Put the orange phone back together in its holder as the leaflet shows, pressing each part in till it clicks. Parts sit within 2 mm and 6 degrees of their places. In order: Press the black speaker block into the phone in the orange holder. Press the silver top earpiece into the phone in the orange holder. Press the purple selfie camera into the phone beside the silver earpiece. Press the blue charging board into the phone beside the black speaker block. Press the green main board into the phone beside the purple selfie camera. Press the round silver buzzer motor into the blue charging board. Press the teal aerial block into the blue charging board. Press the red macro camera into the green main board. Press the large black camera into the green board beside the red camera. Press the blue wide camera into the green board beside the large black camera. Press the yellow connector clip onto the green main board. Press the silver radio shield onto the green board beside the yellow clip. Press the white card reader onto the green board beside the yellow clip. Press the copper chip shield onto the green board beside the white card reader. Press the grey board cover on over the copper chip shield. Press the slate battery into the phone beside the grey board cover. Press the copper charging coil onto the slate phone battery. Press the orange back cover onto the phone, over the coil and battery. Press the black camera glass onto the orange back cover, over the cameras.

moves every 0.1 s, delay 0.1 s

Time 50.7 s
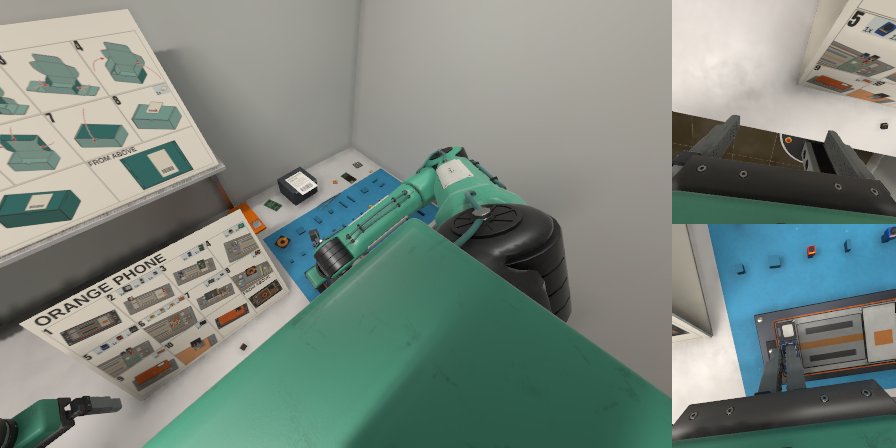C553 R489666320482597519577501564006e574596362 L387637234501600501574499567110e370587142 E458553

R500504500500500500500
R500506500
R500508500
R499509500
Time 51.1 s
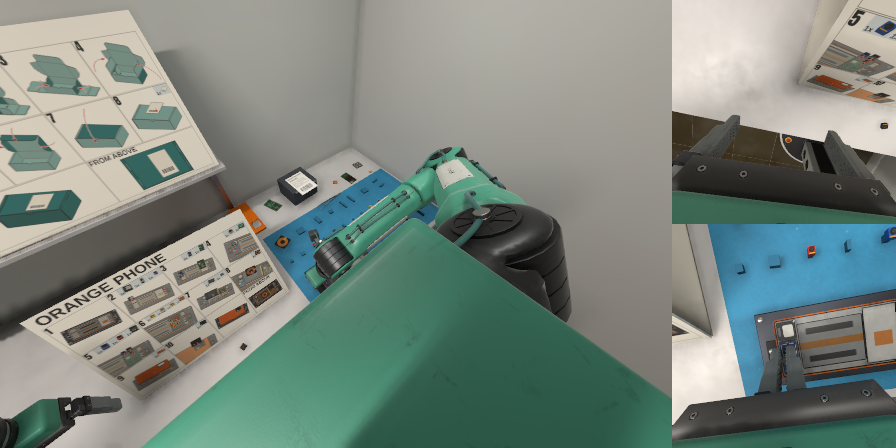C553 R489667321482596520577501564007e573596363 L387637234500600501574499567110e370587143 E458553

hold
hold
R500504500
R500500499e499497502
R500499499
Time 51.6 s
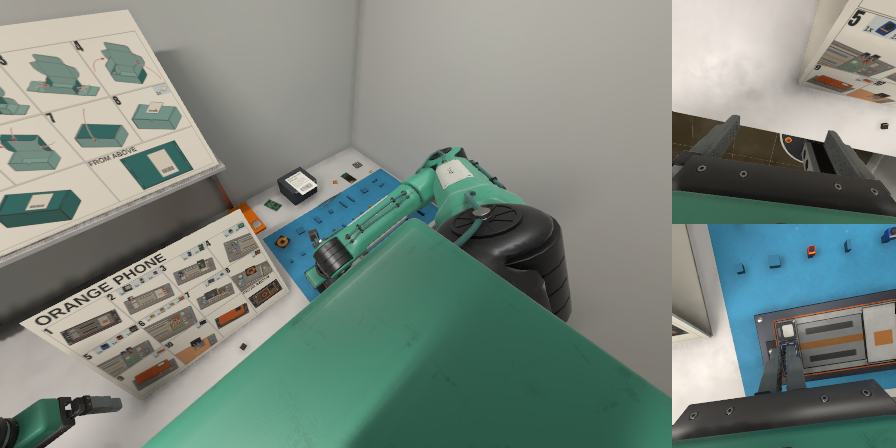C553 R489666320483597519577501564007e573596363 L387637234501600501574499567110e370587143 E458553

R500498499
hold
hold
hold
R500497499
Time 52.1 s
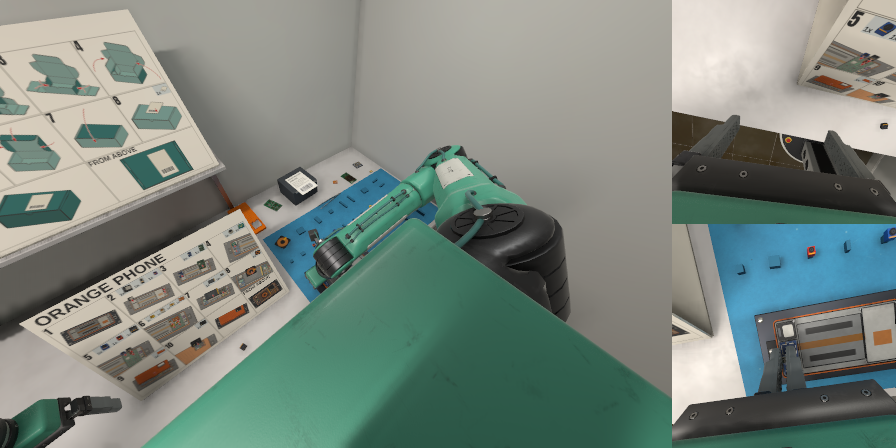C553 R489666320483597519577501564007e573595363 L387637234500600501574499567110e370587142 E458553

R500496499
R501497499
hold
hold
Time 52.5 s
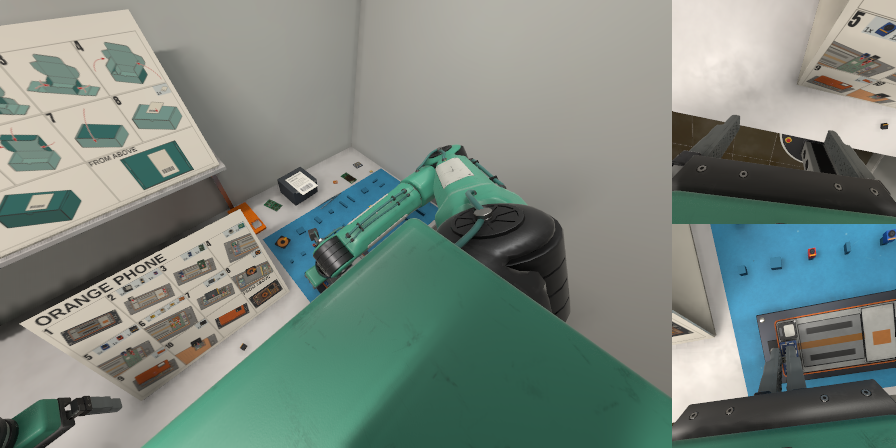C553 R489665320482597519577501564007e573595363 L387637234501600501574499567110e370587142 E458553

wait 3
R501500500
hold
hold
R501502500
R502505500499500501500
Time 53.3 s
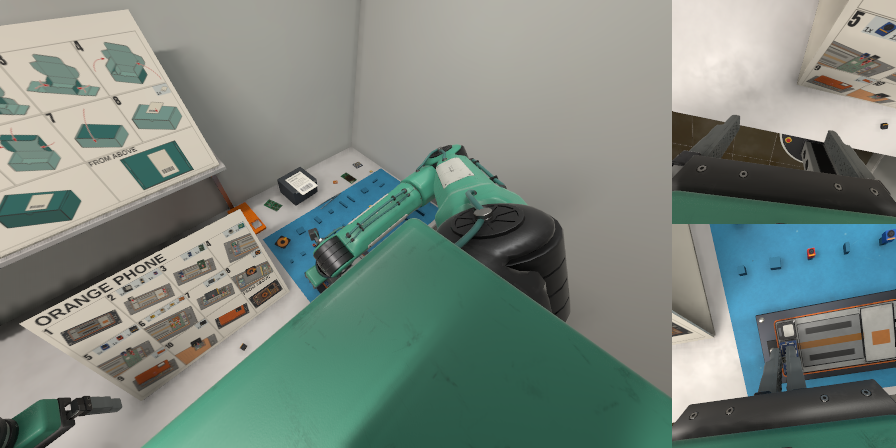C553 R489665320482597519577501564007e573595363 L387637234501600501574499567110e370587142 E458553

R502506500
R501506501
R500509501
R500511501
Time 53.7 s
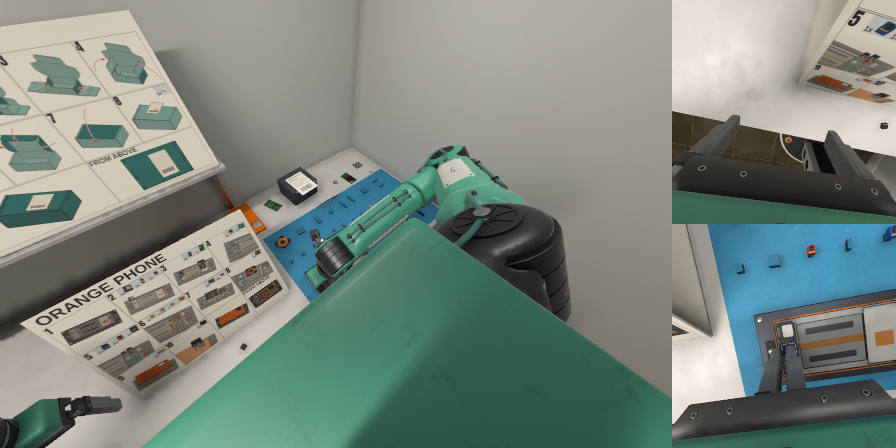C553 R489667321481596518577503564007e574595363 L387637234500600501574499567110e370587143 E458553

R500511501
hold
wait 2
R501506500
R501501500
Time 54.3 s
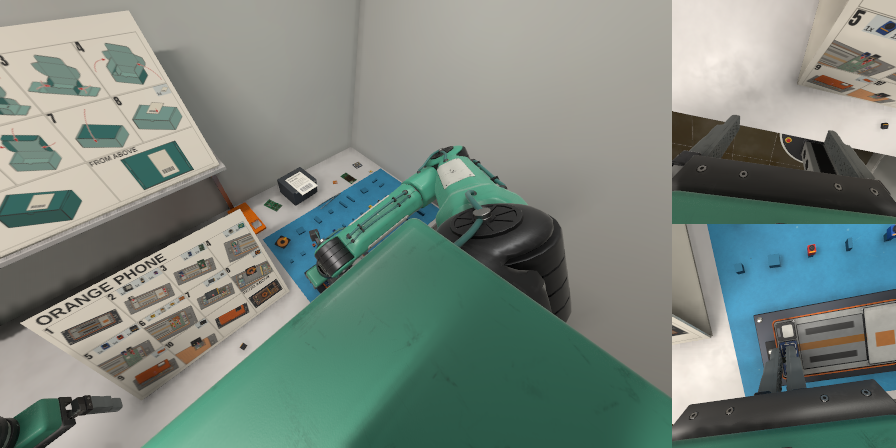C553 R489667321481596519577503564007e574595363 L387637234501600501574499567110e370588143 E458553

R501500499
R501499499
hold
hold
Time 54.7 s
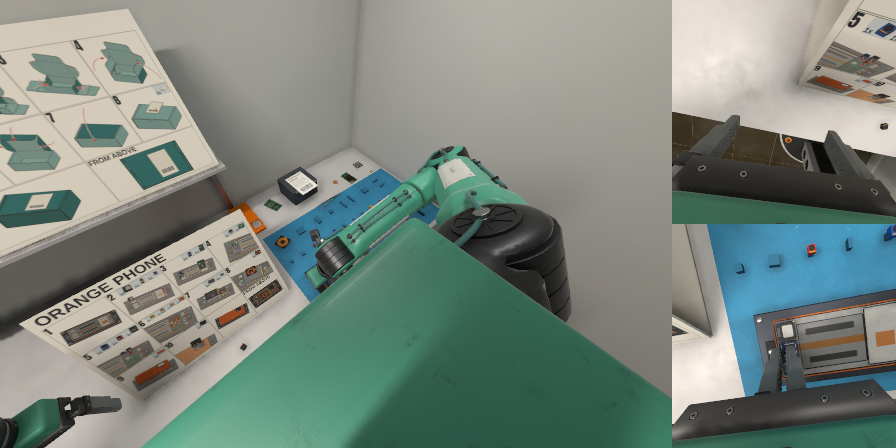C553 R490667320481597518577503564007e574595362 L387637234501600501574499567110e370587142 E458553

hold
R501499499500501500510
R501499499500501500505
R500499500500500500500
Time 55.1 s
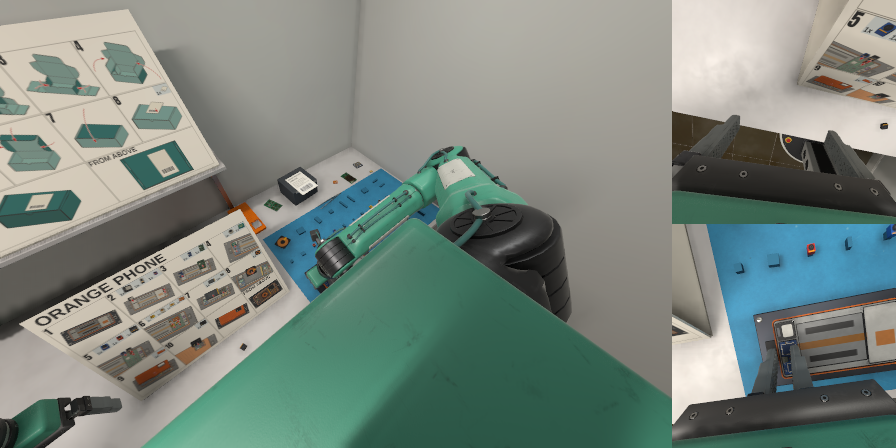C553 R490667320482597518577503563013e574595362 L387637234501600501574499567110e370587142 E458553

hold
R501495500
R500487501500499500500
R493483509499493500500
